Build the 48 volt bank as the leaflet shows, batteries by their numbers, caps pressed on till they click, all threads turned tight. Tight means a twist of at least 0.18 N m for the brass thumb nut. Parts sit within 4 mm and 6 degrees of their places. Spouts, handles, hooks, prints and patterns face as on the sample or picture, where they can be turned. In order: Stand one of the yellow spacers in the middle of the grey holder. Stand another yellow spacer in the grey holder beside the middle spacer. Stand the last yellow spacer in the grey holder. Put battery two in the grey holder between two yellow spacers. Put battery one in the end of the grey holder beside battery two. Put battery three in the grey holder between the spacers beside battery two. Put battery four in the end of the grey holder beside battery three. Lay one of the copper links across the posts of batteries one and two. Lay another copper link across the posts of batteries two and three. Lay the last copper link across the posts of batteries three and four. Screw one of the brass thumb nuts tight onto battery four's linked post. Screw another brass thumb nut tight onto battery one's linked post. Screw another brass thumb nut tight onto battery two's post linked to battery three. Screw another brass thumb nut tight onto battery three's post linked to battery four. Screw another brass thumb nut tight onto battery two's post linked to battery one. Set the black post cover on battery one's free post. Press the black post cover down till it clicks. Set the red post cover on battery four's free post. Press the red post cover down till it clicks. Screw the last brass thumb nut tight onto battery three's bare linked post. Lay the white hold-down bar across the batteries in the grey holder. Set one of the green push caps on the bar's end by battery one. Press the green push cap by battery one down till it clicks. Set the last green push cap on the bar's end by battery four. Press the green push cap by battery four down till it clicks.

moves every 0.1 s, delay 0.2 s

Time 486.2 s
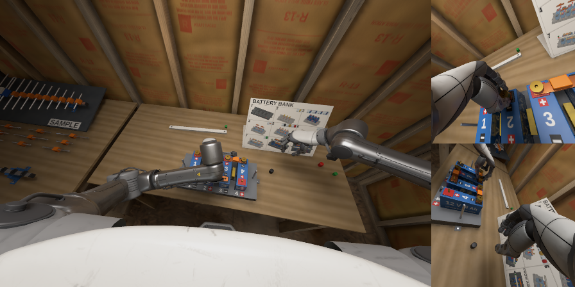C555 R581638335500600501422499563029t515528634i526573635m507573635r489544571e648567249 L492655341499600500508500400015t516465633i522434635m504434634r489456568e414625291 E505555

L498499500500555499500t506455474i497526488m501521489r500500497
L499499500499555499500t504460480i496521491m500518491r500499497
L499499499499556499500t503466485i498518493m500515494r500499497
L499500498499556499500t502470488i499516495m498513495r500499497e488426546
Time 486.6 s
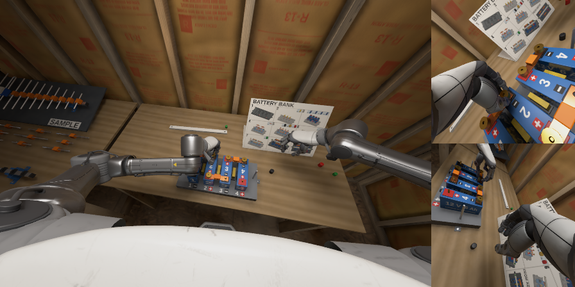C555 R582638335500600501422499563029t515528634i526573635m507573635r489544571e649567249 L493655341499600501436500423015t516465633i524434635m507434634r489456565e393608299 E505555

L499500499499551499500t501474490i499513495m499511495
L499499499499545499500t501477491i499512496m500509496r500499498
L499500499499541500500t500478492i498511496
L498500500500539500500t501472489i497514495m500513495r499498499e537446536
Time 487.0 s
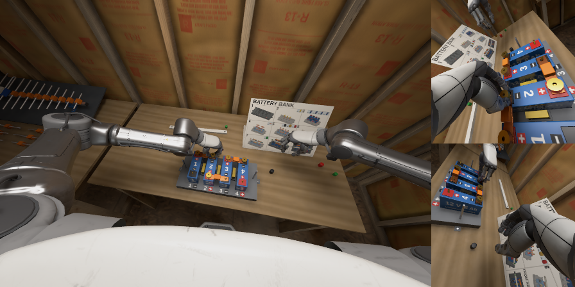C555 R582638335500600500422500563029t515528634i526573635m507573635r489544571e649567249 L493655341500600500401500489015t516466633i526435635m506434634r489455561e387580316 E505555

L498500501500539500500t502467486i496517494m499515494e531483520
L499500500499542500500t503463483i496520492m499518492
L499499499499548500500t503464483
L500499499499553500500t502465484m500517492
